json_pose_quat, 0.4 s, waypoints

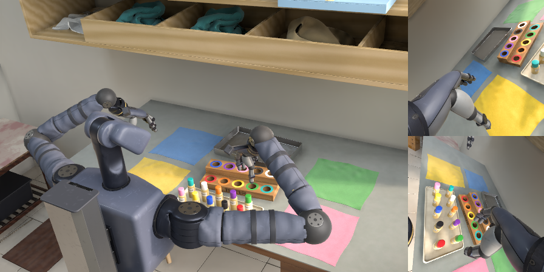R 444 -205 191, 0 0 -100, 64 77 0, 69, tips 15 4 124, 23 87 125, 6 90 125, -10 40 66, -21 39 60. L 470 260 222, 0 0 -100, -94 34 0, 96, tips 15 12 123, 21 -106 124, 4 -106 125, -13 -107 122, -28 -104 102. Base. Camera -686 -818 1128, 71 48 -52, 51 -85 -10
{"right": {"position": [0.444, -0.205, 0.191], "rotation": [0.000, -0.342, -0.940, 0.000], "gripper": 0.069, "thumb": [0.015, 0.004, 0.124], "index": [0.023, 0.087, 0.125], "middle": [0.006, 0.090, 0.125], "ring": [-0.010, 0.040, 0.066], "little": [-0.021, 0.039, 0.060]}, "left": {"position": [0.470, 0.260, 0.222], "rotation": [0.001, 0.573, -0.819, 0.001], "gripper": 0.096, "thumb": [0.015, 0.012, 0.123], "index": [0.021, -0.106, 0.124], "middle": [0.004, -0.106, 0.125], "ring": [-0.013, -0.107, 0.122], "little": [-0.028, -0.104, 0.102]}, "base": [0.000, 0.000, 0.000]}

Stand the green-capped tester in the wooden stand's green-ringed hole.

{"right": {"position": [0.445, -0.205, 0.163], "gripper": 0.044, "thumb": [0.015, 0.017, 0.124], "index": [0.023, 0.075, 0.125], "middle": [0.006, 0.078, 0.125]}, "left": {"rotation": [0.002, 0.579, -0.815, -0.001]}}
